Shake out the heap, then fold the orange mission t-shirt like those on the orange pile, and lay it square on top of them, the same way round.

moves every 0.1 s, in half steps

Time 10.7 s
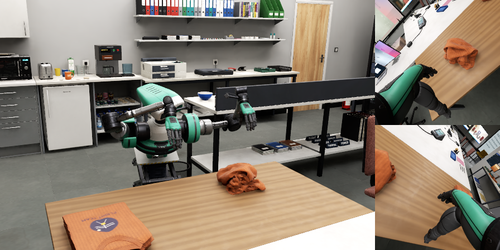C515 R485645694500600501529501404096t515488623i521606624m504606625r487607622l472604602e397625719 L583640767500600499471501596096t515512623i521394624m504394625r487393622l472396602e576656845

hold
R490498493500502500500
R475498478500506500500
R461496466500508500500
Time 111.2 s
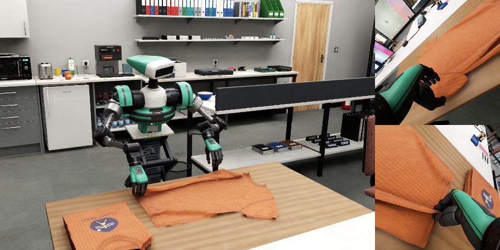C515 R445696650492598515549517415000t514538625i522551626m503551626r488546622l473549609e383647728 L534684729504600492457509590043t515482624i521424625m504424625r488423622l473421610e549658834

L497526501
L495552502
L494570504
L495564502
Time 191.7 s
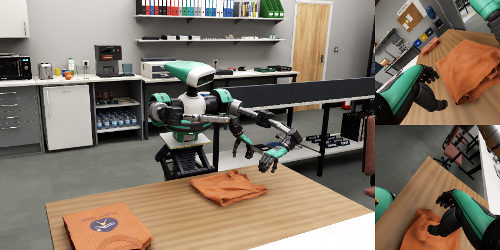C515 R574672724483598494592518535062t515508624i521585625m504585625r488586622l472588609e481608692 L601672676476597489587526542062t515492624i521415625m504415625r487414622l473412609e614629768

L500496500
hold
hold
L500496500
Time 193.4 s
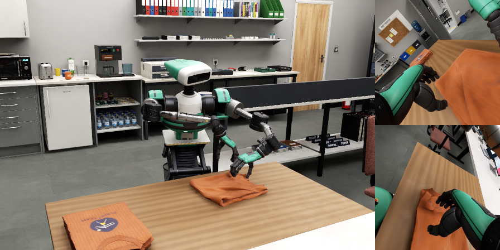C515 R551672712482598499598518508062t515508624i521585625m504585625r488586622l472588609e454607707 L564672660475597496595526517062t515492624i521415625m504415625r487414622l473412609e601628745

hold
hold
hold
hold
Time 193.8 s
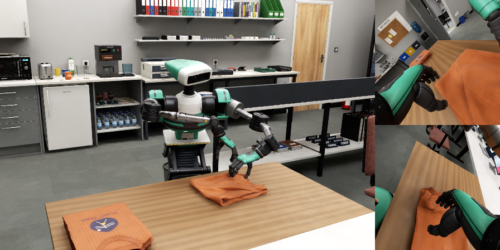C515 R551672712482598499598518508062t515508624i521585625m504585625r488586622l472588609e452607708 L563672659474597496595526516062t515492624i521415625m504415625r487414622l473412609e600628744

hold
hold
hold
hold
R492500494498512499500t500501500i500499500m500499500r500499500l500499500 L497500496501498498500t500499500i500501500m500501500r500501500l500501500
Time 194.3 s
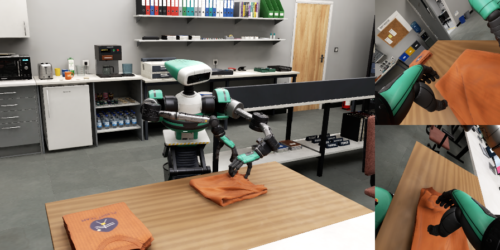C515 R551672712482598499598518508062t515508624i521585625m504585625r488586622l472588609e452607709 L563672659474597496595526516062t515492624i521415625m504415625r487414622l473412609e600628744

R486500488499522497500 L492502494501496494500
R481500484499528497500 L488502492501496494500
R481500484499528497500 L488502492501494494500
R481500484497530496500 L491502491501494494500
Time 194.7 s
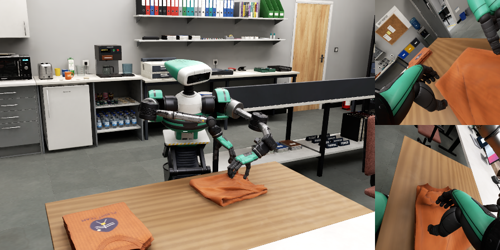C515 R548672709484599501598516491061t515509624i521584625m504584625r488585622l472587609e448605709 L561672658478597496596522519061t515491624i521416625m504416625r487415622l473413609e599628743

R481500484497530496500 L491502491502494492500
R483498485497528496500 L489502490501496494500
R481498484497528496500e485482503 L489504490501496494500
R481500484499528497500 L489504490501496494500
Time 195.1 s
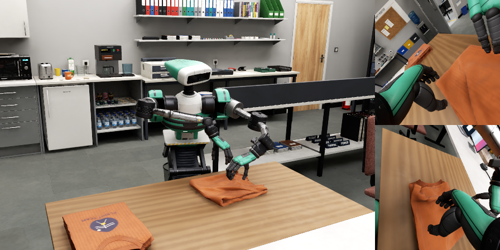C515 R544672706487599502595513471060t515509624i521584625m504584625r488585622l472587609e444602709 L560673656483598496596518523060t515491624i521416625m504416625r487415622l473413609e598627742

R481502484499528497500 L491502491502494492500
R481502484499528497500 L491502491502494492500
R481500484497530496500 L490502493501494494500
R481500484497530496500 L490504493501496494500
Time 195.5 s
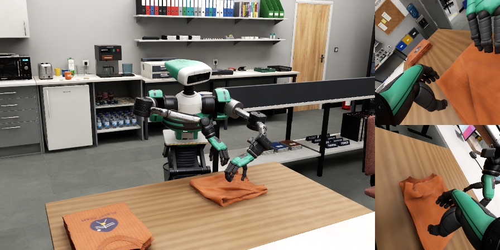C515 R540672703490599504587511452060t515509624i521584625m504584625r488585622l472587609e441601709 L558674654488599497596513527060t515491624i521416625m504416625r487415622l473413609e596626740

R483500485497528496500 L491504491501496494500
R482500486498528499500 L489502490501496494500
R481500484498528499500 L489502490501494494500
R481500484497528496500 L491504491502494492500
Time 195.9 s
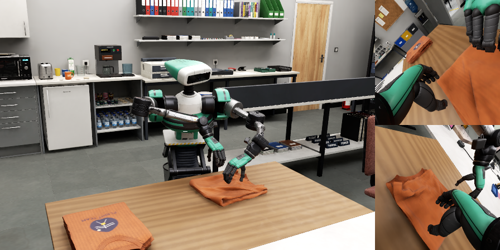C515 R537673699492600505576509435060t515509624i521584625m504584625r488585622l472587609e439601710 L556675652492600498595508530060t515491624i521416625m504416625r487415622l473413609e594625739

R483500485497528496500e490494502 L491504491502494492500
R482500486499528497500e495494502 L488502492501496494500
R482500486499528497500e495494502 L489502490501496494500
R481500484497528496500 L491504491501494494500
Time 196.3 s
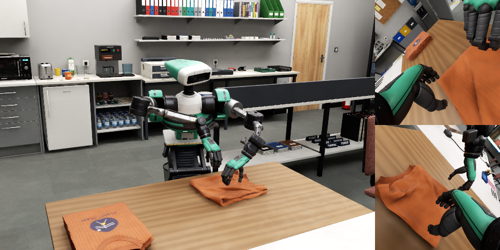C515 R534673696496600505562507422060t515509624i521584625m504584625r488585622l472587609e437600710 L554676650497600499594503533060t515491624i521416625m504416625r487415622l473413609e591624737

R483502485497528496500 L491504491501494494500
R483504489498530499500 L489504495
R483508494500530500500 L491504495502500496500
R484510496502530501500 L491506495
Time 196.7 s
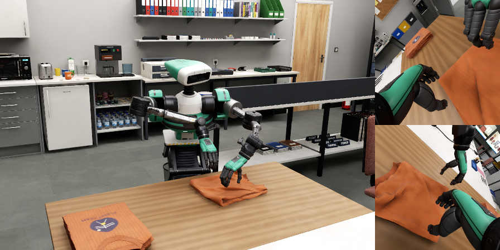C515 R530674694498600505544505411060t515509624i521584625m504584625r488585622l472587609e437600710 L553677649500600500593500536060t515491624i521416625m504416625r487415622l473413609e589624736

R485510499502528501500 L491506495501500498500
R485508499502528501500 L490506497501498498500
R485508499500528500500e507498499 L490506497
R484510496500530500500e512498499 L491506495499500497500
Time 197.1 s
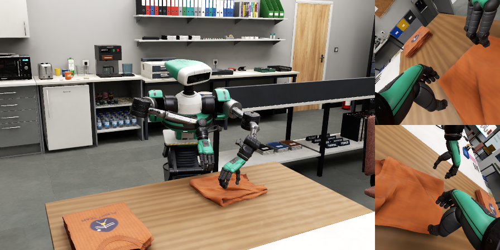C515 R527676693499600506525506403060t515509624i521584625m504584625r488585622l472587609e438601709 L551678648501600501593498536060t515491624i521416625m504416625r487415622l473413609e586624735

R484510496500530500500 L491506495500500496500
R484510496502530501500 L491506495
R486508497502528501500 L491504495501498498500
R486508497502528501500 L491504495
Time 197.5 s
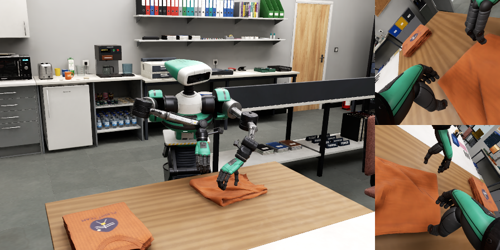C515 R524678693500600507505507400060t515509624i521584625m504584625r488585622l472587609e440602709 L549680647504600501593496537060t515491624i521416625m504416625r487415622l473413609e584624733

R485508499500530500500 L490506497501500498500
R483510498500530500500 L490506497501500498500
R483510498501528498500 L491506495
R484510496503528499500e507504499 L491506495499498497500
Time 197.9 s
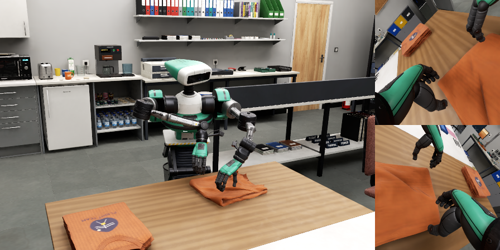C515 R521680692502600507484508402060t515509624i521584625m504584625r488585622l472587609e441604709 L547681646504600502593495537060t515491624i521416625m504416625r487415622l473413609e581625732

R484508496502530501500e512502499 L491506495
R486508497502530501500 L490504497502500496500
R485510499500528500500 L491506495
R484510496500528500500 L491504495501500498500
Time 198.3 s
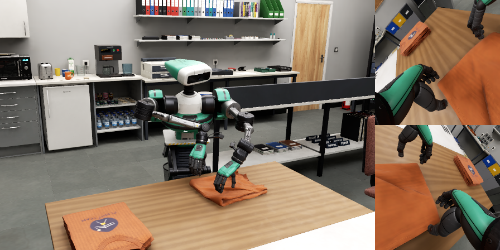C515 R518682692504600508465509407060t515509624i521584625m504584625r488585622l472587609e443606708 L546682645506600503593493537060t515491624i521416625m504416625r487415622l473413609e577625731

R484510496502530501500 L491506495499498497500
R486508497503530499500 L491506495
R485508499500528500500 L490506497501500498500
R483510498500528500500 L490506497501500498500
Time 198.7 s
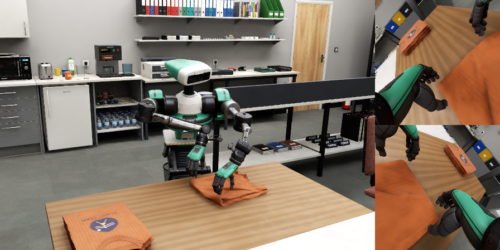C515 R515684691506600508446510416060t515509624i521584625m504584625r488585622l472587609e444608708 L544684644508600503592492538060t515491624i521416625m504416625r487415622l473413609e575625730

R485510499502530501500e507506499 L491504495
R486508497503530499500 L491506495501498498500
R486508497500526500500 L493504496502498496500
R490506497500518500500 L494502499
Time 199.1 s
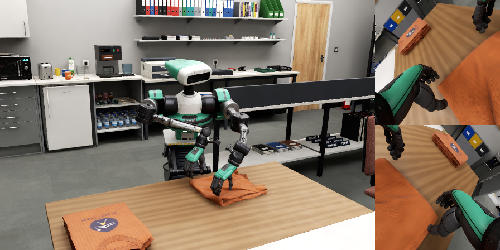C515 R512686690507599507430510429060t515509624i521584625m504584625r488585622l472587609e445610708 L542685643509599504592490539060t515491624i521416625m504416625r487415622l473413609e571625729

R496502500 L496500500
L500500500
hold
hold
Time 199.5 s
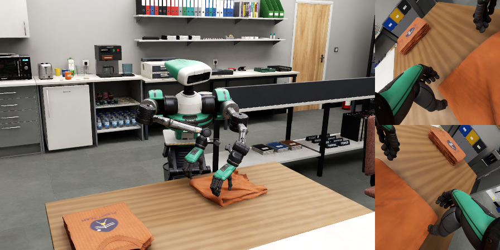C515 R511686690507599507428510431060t515509624i521584625m504584625r488585622l472587609e445610708 L542685643510599504592489539060t515491624i521416625m504416625r487415622l473413609e570625729

R498518504500502500500 L494516499500498500500
R497536505500506500500 L489532499500496500500
R495550506500508500500 L485544499500494500500
R495546504500506500500 L488540496498492499500
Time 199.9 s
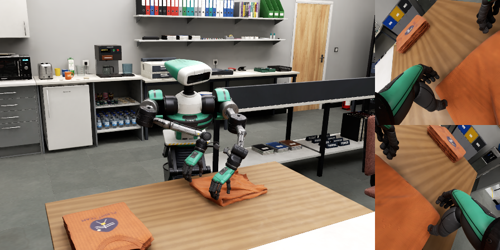C515 R510692691508599507426510434060t515509624i521584625m504584625r488585622l472587609e446614708 L540691643510599505591489541060t515491624i521416625m504416625r487415622l473413609e567628729

R498538504500504500500 L490536497
R499530502e509510500 L497530501
R500526500 L500526500
R500524500 L500524500
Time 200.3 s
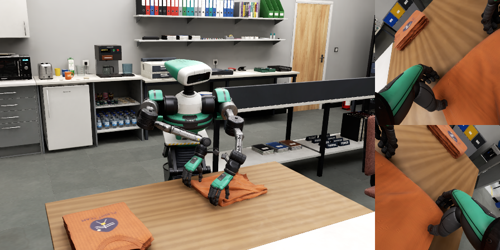C515 R510699691508599507425510435061t515509624i521584625m504584625r488585622l472587609e447617708 L539698642510599504589489543060t515491624i521416625m504416625r487415622l473413609e563630729

R499516502 L497514501
hold
Rt501501500
R500502500
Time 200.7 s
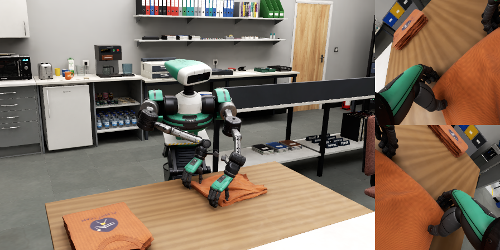C515 R510701691508599507425510435061t514509624i521584625m504584625r488585622l472587609e447618708 L539699643510599504590489543061t515491624i521416625m504416625r487415622l473413609e561631729

hold
Rt501501500
hold
L500502500e479498498
Ri501501500 Le479498498
Lt501499500
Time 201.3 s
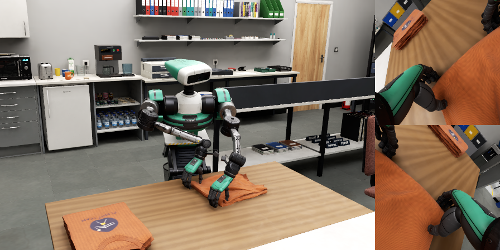C515 R510701691508599507425510435061t515509624i521584625m504584625r488585622l472587609e447618708 L539700643510599504590489543061t515491624i521416625m504416625r487415622l473413609e558631729

hold
hold
Rt501502500
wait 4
Ri500501500
Lt500499500
Rt501502501
Li501500500
hold
hold
L500502500
R500504500i499500500 L502506501i500499500e487502498
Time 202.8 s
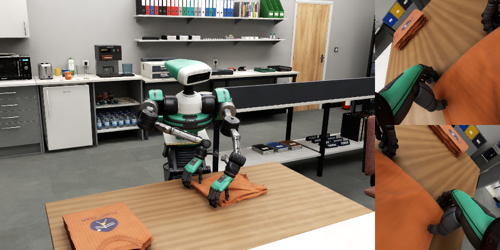C515 R510701692508599507425511435060t515509625i521585625m504584625r488585622l472587609e447618708 L539700643510599504590489543060t515491624i522416625m504416625r487415622l473413609e558631729

Rt501501499 Le485502499
hold
Li500499500
Lt501499500
Li499500500
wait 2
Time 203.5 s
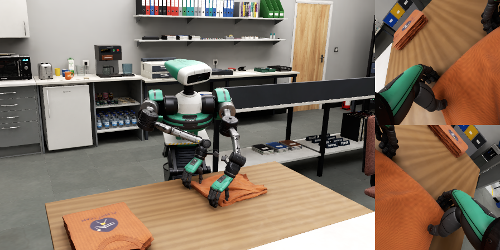C515 R510701692508599507425510435061t515509624i521585625m504584625r488585622l472587609e447618708 L539700643509599504590490543060t515491624i521416625m504416625r487415622l473413609e556631729

R502504501t500503500i500499500r500495500l500496500 L504506500t500498500i500501500r500504500l500504500e515504501
R504504502t500509500i500496500m500498500r500494500l500494500 L506506501t500492500i500504500m500502500r500506500l500506500e529506501
R504504502t501520498i500490499m500495499 L508506502t501480498i500510500m500505500e532506503
R505504503t502523497i500487499m500493499r500497500 L510506503t502477497i500513499m500507499r500503500l500503500e529504501
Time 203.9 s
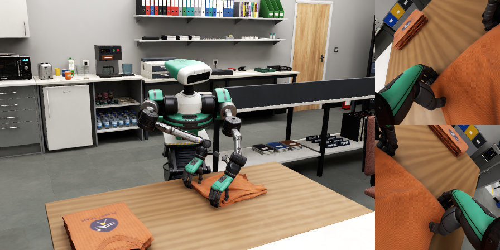C515 R511701692508599507425510435045t515519624i521578625m504581624r488580622l472581609e448618708 L540700643510599504590490543044t515480624i521421625m504419625r487421622l473419609e560631729

R504504502t503531493i500483498m500490499r500496500l500497500 L508506502t502471492i499518497m500510498r500505500l500504500e521504502
R503504504t503530491i500483497m500488499r500493500l500494500 L506504501t502478494i499515498m500511499r500508500l500507500e517502502
Rt502520494m500490499r500491500l500491500 L504504502t501487497i500510499r500509500l500508500e513502502
R504502502t500505499i500493499m500493500r500491500l500491500 L505502503t500498501m500506500r500508500l500508500e513502500
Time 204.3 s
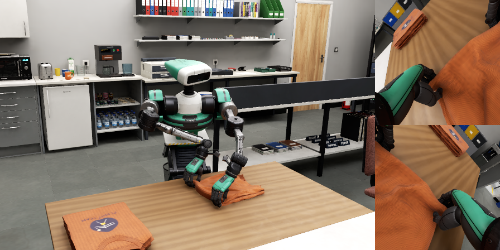C515 R512702693508599507425511435010t517542619i521566624m504568624r488571622l472573609e449619708 L541700643510599504590489543013t517461620i521435624m504430624r487430622l473427609e564631729

R504502502t500498502i500495500r500492500l500492500 L505504503t499502502i500503500m500504500r500507500l500508500e513502502
R504502505t499497502i500496500 L507506504t499503502i500502500
R504502505t499494502i500498500m500499500r500499500l501499500 L508506502t499505502i500500501m500501500r500502500l500501500
R504504505t499486504i500503501m500500501r500502500l501502500 L510506503t498511503i500498501m500501501r500498500l500498500
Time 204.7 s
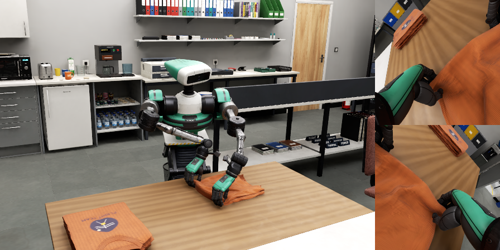C515 R512702693508599507425510435013t516538621i521566625m504567624r488565622l472567609e449619708 L542700644510599504590489543015t517463622i521434625m504432624r487434622l473433609e567631730

R504504505t499485504i500501501 L509506505502500501500t499506503m500499501r500502500l500501500
R506504505t499490504i500499501m500499501r500499500l500499500 L509506505t499499500i500503499m500501500
R506506505t499499501i500498500m500499500r500496500l500496500 L510506503t501488497i500508498m500504499r500503500l500503500
R506506505t501513496i500491497m500495498r500495500l500495500 L510506503t502480492i500513496m501507497r500502500
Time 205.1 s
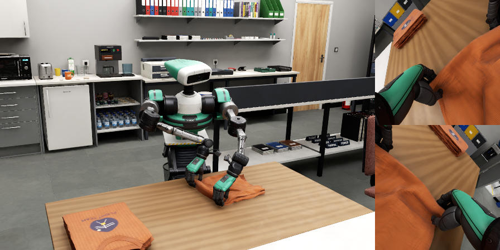C515 R513701694508599507425510435018t516534623i521566626m504566625r488564622l473566609e450619708 L543700644510599505590489543011t516462622i521437624m504434624r487436622l472435609e568631730

R506506505t502524490i499485495m500492497r500496500l500496500 L508506502t503474488i500515495m501508497
R504506505t503528487i499483494m501491497 L506506501t503476488i499515495m500507498r500502500l500502500
R503504504 L506506501i499516495
R503504504t504524489i499485495l500499500 L507506504t503477488m500507498r500502500l500502500
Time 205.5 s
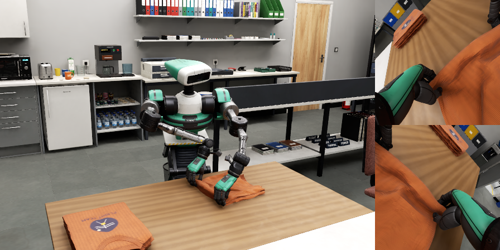C515 R514701695508599507425510435007t516541621i521563624m504563624r488561622l473563609e451619708 L544700645509599505590490543006t516458621i521437624m504437624r487438622l472437609e570632730

R503504504i499484494m500492497r500498500 L508506502t503476488i500517494r500503500l500502500
R504504505t503524488i500483494m500491497l500498500 L510506503i499518494m501508498
Ri500482494m500490497r500498500
Lt503475488r500502499l500501500
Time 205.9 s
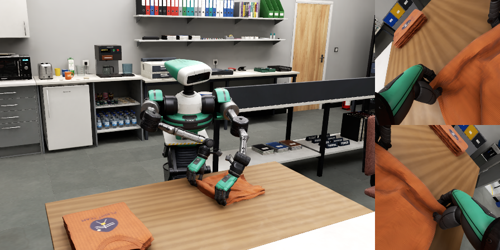C515 R514701695508599507425510435006t516542621i521563625m504563625r488559622l473561609e451619708 L544700645509599504590490543005t516458621i520437625m504438624r487440622l472439609e571632731

Rt503524488l500499500 Lt503475487i500519493m500508497r500502499
Ri499481493r500499499 Lt503474487r500502499l500502500
Rt503525487m500490496r500498499l500499500 Lm500509497r500502500
hold
Lt503474486i499520493r501503500
Rr500499500
hold
Lt503473486l500501500
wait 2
Lm500509497
Li498521492
Lr500503499
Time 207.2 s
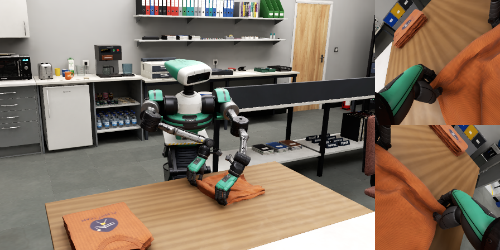C515 R514701695508599507425510435006t516542621i521563625m503563625r488558622l472560609e452619708 L544700645509599504590490543005t516458622i521437625m503439625r488441623l472442609e571632731

R504498502 L505500503500500500500
R505480503499500502500 L510482503499500502500t503472485m501509496
R511460505498500504500m501490496 L515460506498500504500
R520440510495500506500 L520438508496500507500l500501500
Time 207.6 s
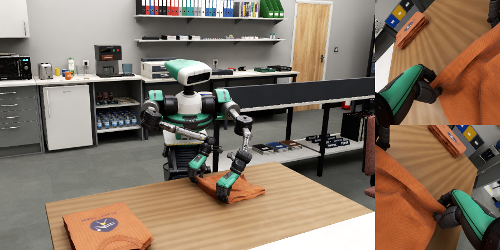C515 R516696696506600506424508435006t516542621i521563625m503563625r488558622l472560609e452618708 L546695646508600503590492543005t516458622i520438625m504439624r487442622l472442609e577630732

R526430515494500508500e532462503 L527428514495500509500
R531420518493500510500 L530422516495500511500
R531416518490500511500 L533416515495498513500
R532412516490500511500e546438515 L531412514494498515500e554470526
